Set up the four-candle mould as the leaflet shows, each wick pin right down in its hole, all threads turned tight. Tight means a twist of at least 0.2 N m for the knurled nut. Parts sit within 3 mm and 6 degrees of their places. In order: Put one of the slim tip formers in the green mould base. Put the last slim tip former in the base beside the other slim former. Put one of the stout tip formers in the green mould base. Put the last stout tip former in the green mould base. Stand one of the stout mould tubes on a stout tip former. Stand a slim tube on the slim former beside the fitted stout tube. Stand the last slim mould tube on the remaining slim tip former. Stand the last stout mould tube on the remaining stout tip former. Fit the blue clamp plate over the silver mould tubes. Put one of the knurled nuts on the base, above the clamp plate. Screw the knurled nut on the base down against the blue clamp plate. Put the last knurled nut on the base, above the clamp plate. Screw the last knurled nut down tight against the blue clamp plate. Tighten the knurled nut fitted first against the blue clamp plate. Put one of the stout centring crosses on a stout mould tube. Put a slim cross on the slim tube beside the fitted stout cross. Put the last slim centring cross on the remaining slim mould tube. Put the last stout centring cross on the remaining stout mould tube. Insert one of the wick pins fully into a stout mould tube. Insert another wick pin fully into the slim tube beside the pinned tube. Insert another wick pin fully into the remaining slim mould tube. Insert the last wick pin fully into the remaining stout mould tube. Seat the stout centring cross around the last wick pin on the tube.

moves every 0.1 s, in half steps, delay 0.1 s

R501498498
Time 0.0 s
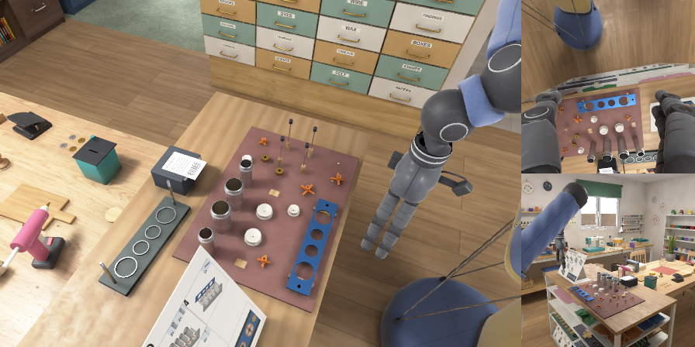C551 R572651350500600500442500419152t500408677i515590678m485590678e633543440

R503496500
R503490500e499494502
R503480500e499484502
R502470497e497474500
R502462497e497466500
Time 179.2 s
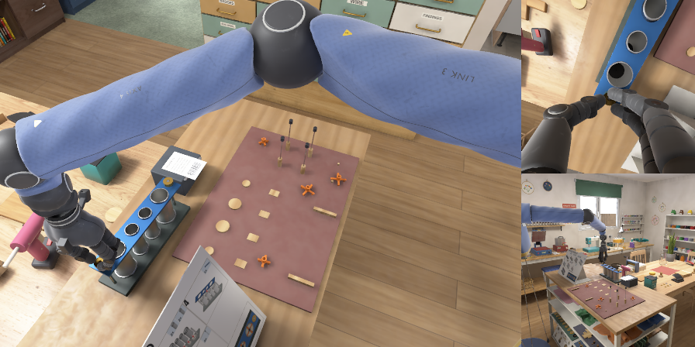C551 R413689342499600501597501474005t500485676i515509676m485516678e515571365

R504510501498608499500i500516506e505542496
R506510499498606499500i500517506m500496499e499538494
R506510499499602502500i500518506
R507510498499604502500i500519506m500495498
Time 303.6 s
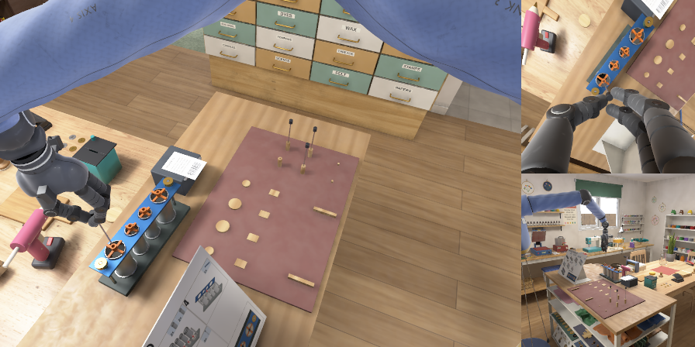C551 R418656350511599505598488515000t500488676i515514679m485507676e512531356

hold
hold
hold
hold
R501508496
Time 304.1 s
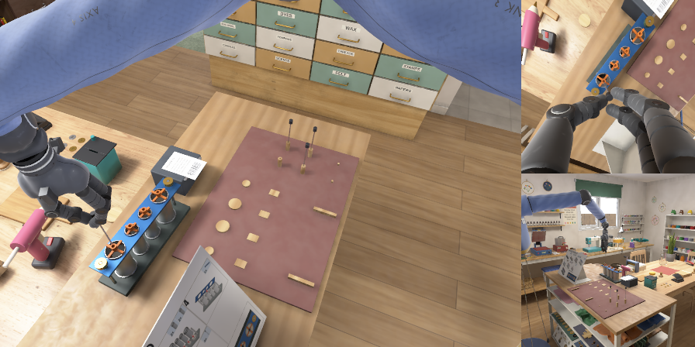C551 R418657350511599505598488515000t500488676i515514679m485507676e512532356

R501518496
R501522496
R500522497
R500532497
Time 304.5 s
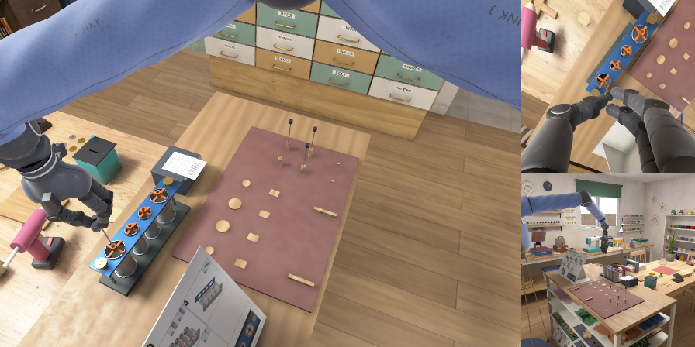C551 R418661349511599505598488515000t500488676i515514679m485507676e511535356

R501548496
R502566497
R501578498
R501578498
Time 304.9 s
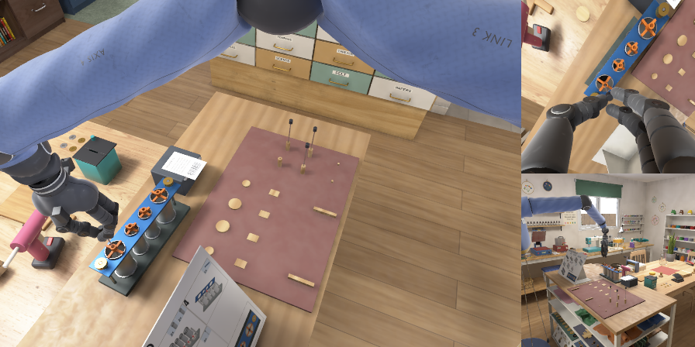C551 R418675349512599505598488515000t500488676i515514679m485507676e509544355

R501570496t500504498i500491496
R502548497
R502530497
R501518498
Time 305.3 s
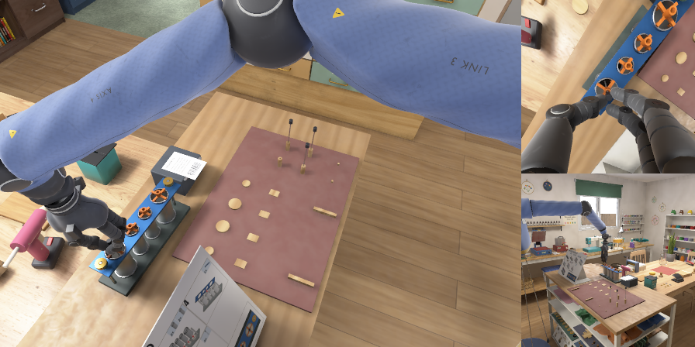C551 R418687349512599505598488515000t500487676i515513678m485507676e508553353

R502514497
R502508497
R501504496
hold
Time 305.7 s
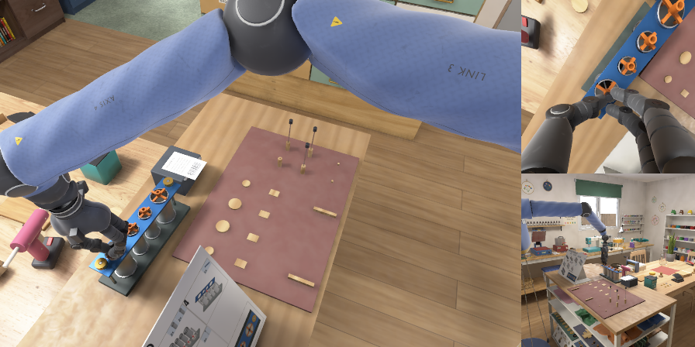C551 R418689349511599505598488515000t500487676i515513678m485507676e507554353

hold
hold
Rt500502499i500496498
Rt500500501i500499500
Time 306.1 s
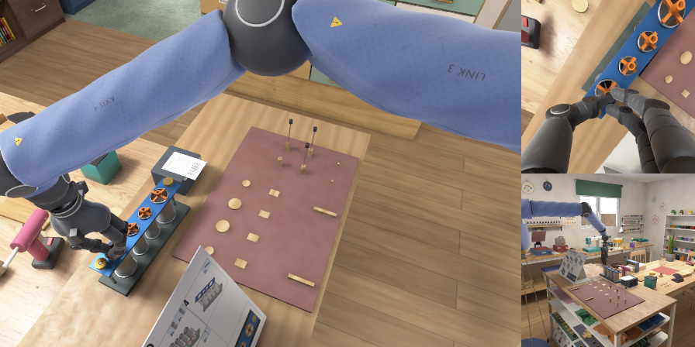C551 R418689349511599506598488515000t500487676i515513678m485507676e507554353

Rt500498500i500501500m500502500
Rt500497500i500503500m500503500
Rt500496499i500504499m500505500
Rt500493500i500507500m500510501
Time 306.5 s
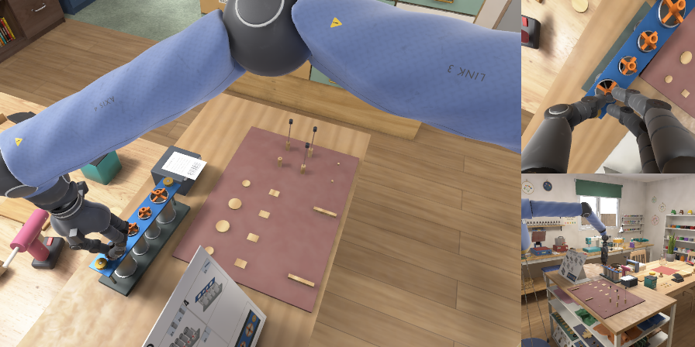C551 R418689349511599505598488515006t500484676i515516678m485510676e507555353

Rt500494500i500505500m500510501
Rm500508501
Rt500498500m500504501
Rm500502501
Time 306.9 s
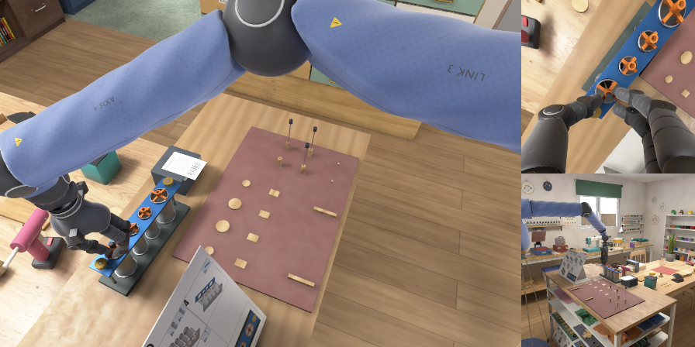C551 R418689349511599505598488515020t500478676i515521678m485520678e507555353

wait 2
R501478498t500498500i500501500m500502500
R503456500
R512430504i500501500
R526418512500504500500
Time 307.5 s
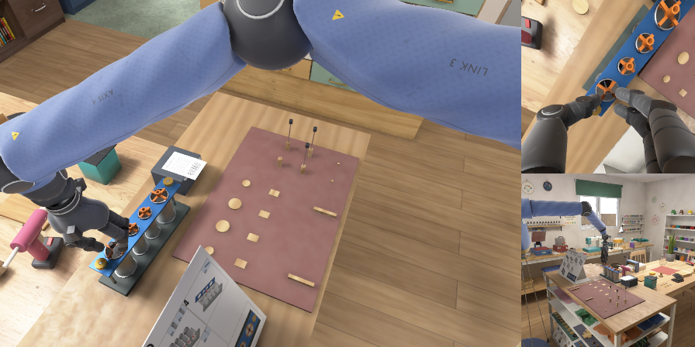C551 R418684349511599506598488516023t500476677i515522678m485522678e509548356

R547418531500508500500
R568428546500510500500e554440568
R590446563498512499500e572448584
R604462568498512499500
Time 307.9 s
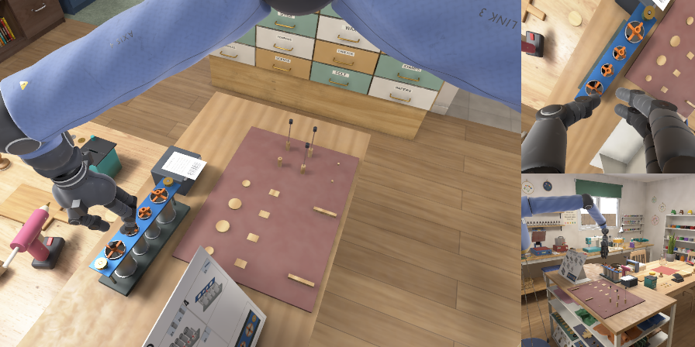C551 R429668357510599506599489510024t500476677i515522678m485522678e521534371

R612478574498514499500
R611484576498516499500
R613492576498518499500
R612494574500516500500
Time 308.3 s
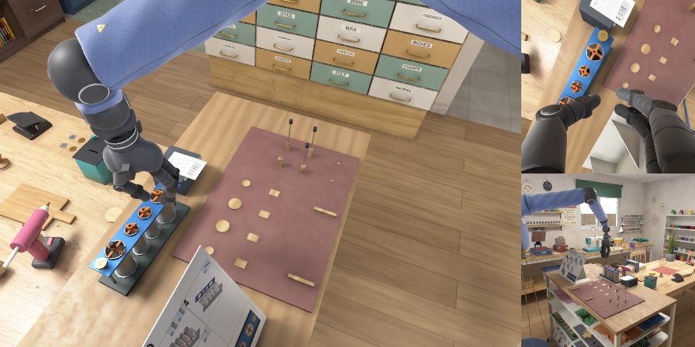C551 R452664373510599504599490499024t500476677i515522678m485522678e543530392

R609492572500516500500e598490569
R610490573500518500500e603490563
R610490573500518500500e605494560
R611494572498516499500e606500555
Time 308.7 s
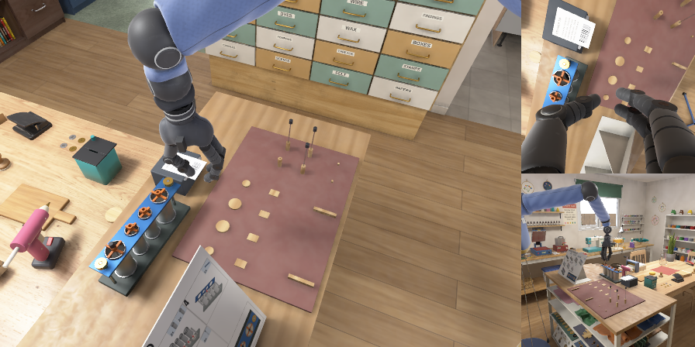C551 R475663390509600503599492487024t500476677i515522678m485522678e566527407

R609490575500516500500e608498549
R610494573500518500500e609502542
R610492573500518500500e611502536
R609490572500516500500e609502532
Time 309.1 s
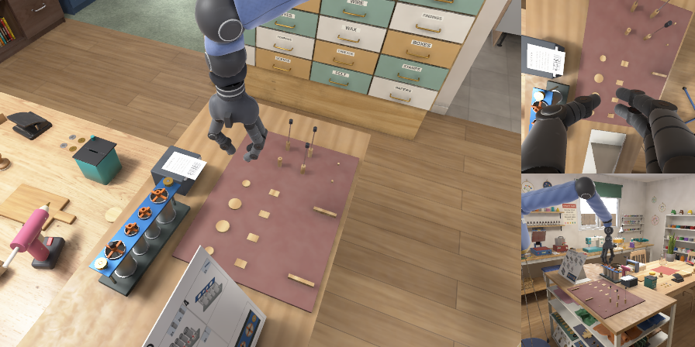C551 R499662406508600501596492475024t500476677i515522678m485522678e591526417

R610490573500516500500e610504528
R609492572500514500500e607506521
R609500572500514500500e605512517
R601506569500512500500e595516514
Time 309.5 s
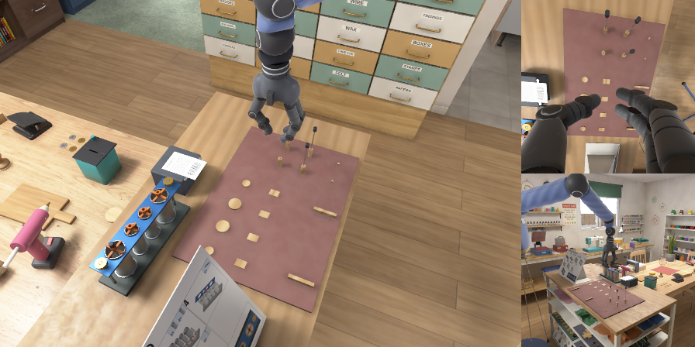C551 R522660423507600500593493464024t500476677i515522678m485522678e616526422

R587524558501512498500e573524510
R561542541503508500500e552546511
R536556522503504500500e530564513
R520562510501502498500e510558510
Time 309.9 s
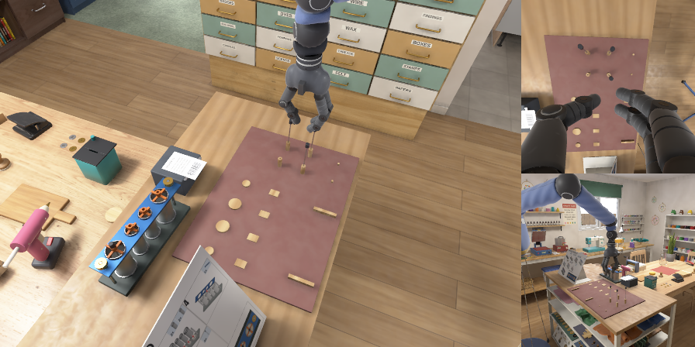C551 R539669435507600500590494457024t500476677i515522678m485522678e629534424

R507554500e494542505
R500532497e493524502
R500512497e496512502
Re499508502
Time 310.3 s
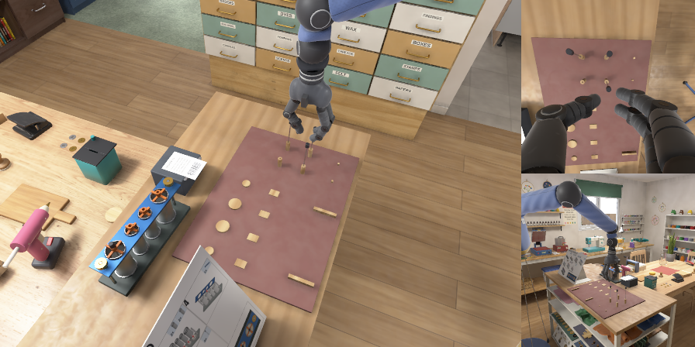C551 R540677436508600500590493457024t500476677i515522678m485522678e628540425

R501498496
hold
hold
hold
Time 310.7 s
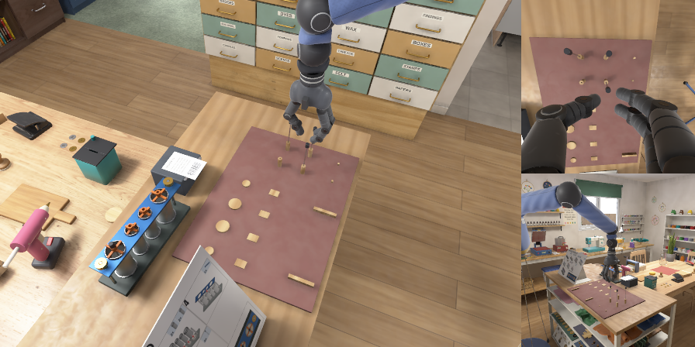C551 R540678436508600500590493457024t500476677i515522678m485522678e628540425

hold
hold
R498494496
hold
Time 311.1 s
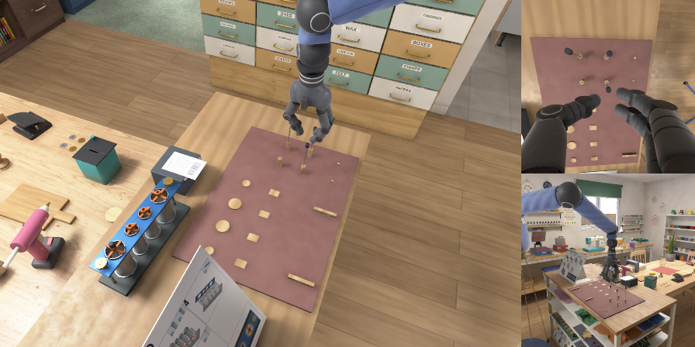C551 R539678435508600500590493457024t500476677i515522678m485522678e628540425

R498496496
hold
hold
R504512495
R506530492499502502500
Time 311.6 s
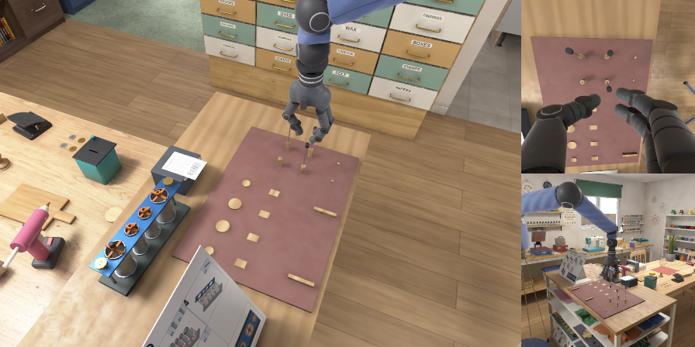C551 R540680435508600500590493457024t500476677i515522678m485522678e627540425

R506544492e502542504
R504546495e504552505
R502536497e502544504
R501522496502500501500
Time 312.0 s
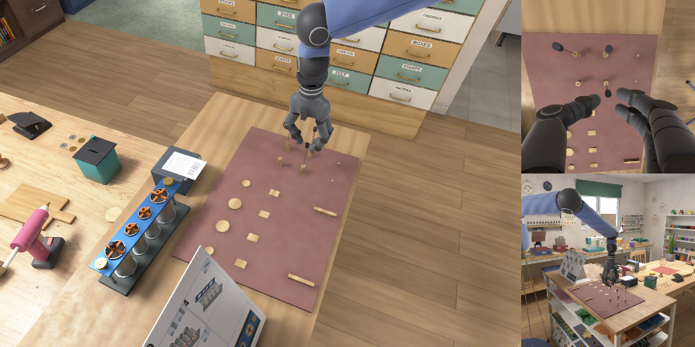C551 R540688435507600499590493456024t500476677i515522678m485522678e628548426

R501508496
R501498496
hold
hold
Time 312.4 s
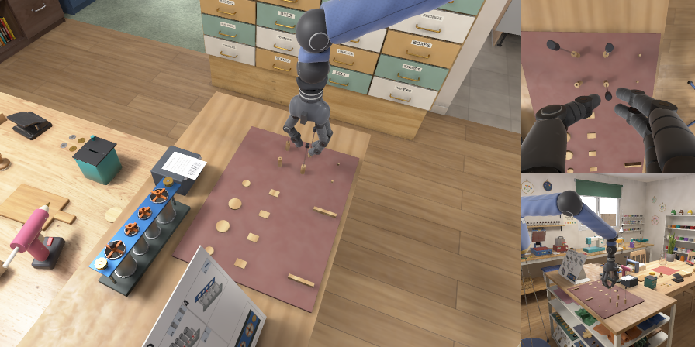C551 R540690435507600500590494456024t500476677i515522678m485522678e628549426

hold
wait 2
R501498498
hold
hold
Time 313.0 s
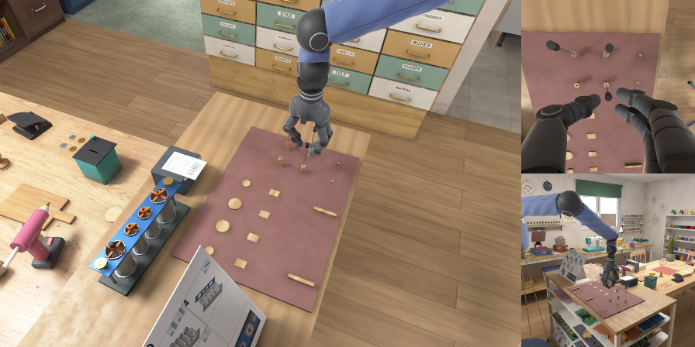C551 R540690435507600500590494456024t500476677i515522678m485522678e628549426

hold
Rt500505500i500495500m500495500
hold
Rt500505500i500495500m500495500
Rt500505500i500494500m500495500
Rt500505500i500495500m500495500
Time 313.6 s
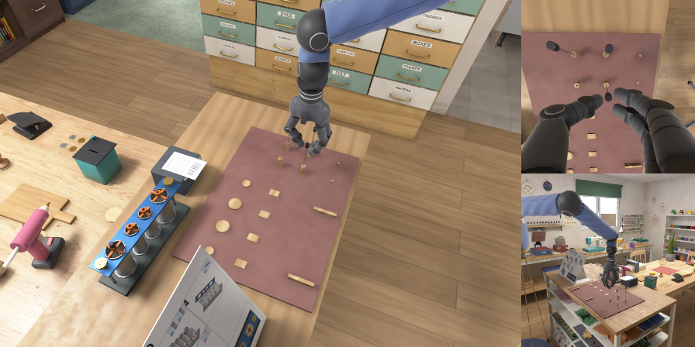C551 R540690435507600500590494456013t500481676i515517678m485517678e628549426

Rt500505500i500494500m500495500
Rt500505500i500494500m500495500
Rt500499500i500499499m500495500
Rt500499500i500500499m500495500
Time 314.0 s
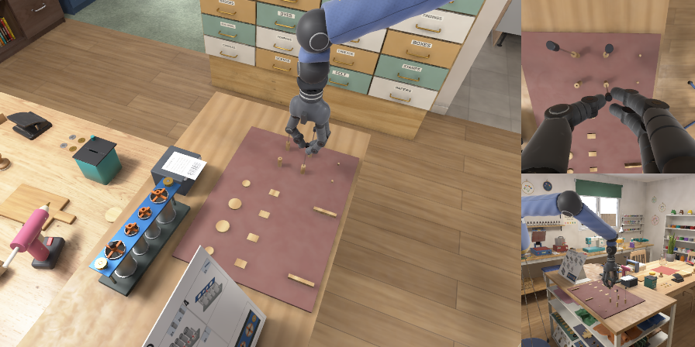C551 R540690435507600500590494456004t500486677i515513679m485511678e628549426

Rt500504498i500496498m500499499
Rt500508497i500493498m500499498
Rt500508497m500499498
Ri500493498
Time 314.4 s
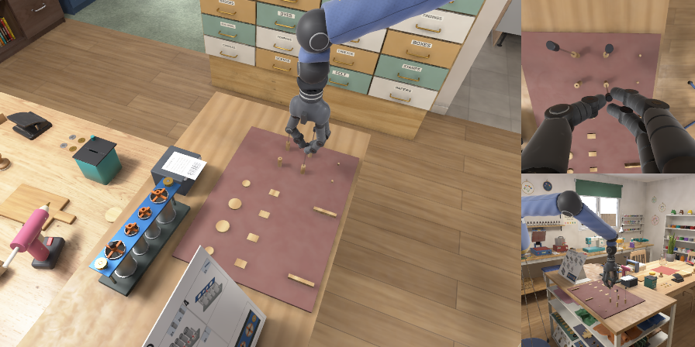C551 R540690435507600500590494456001t500487676i515513678m485508677e628550426

Rm500499500
Rt500505498
Ri500492497
hold
R500484497
R501464496
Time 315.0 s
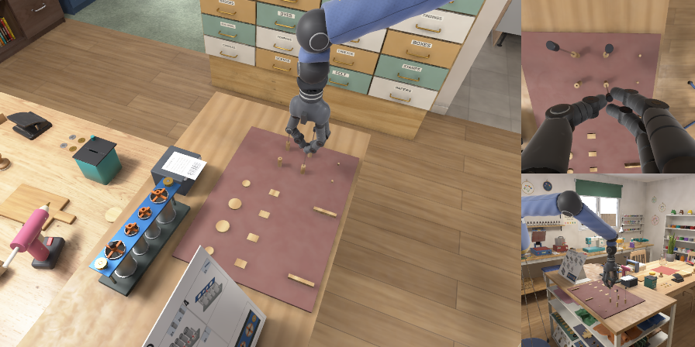C551 R540689435507600500590494456000t500487676i515513679m485507676e628549426

R501446496
R500436497
R498426496
R495414494e504460495
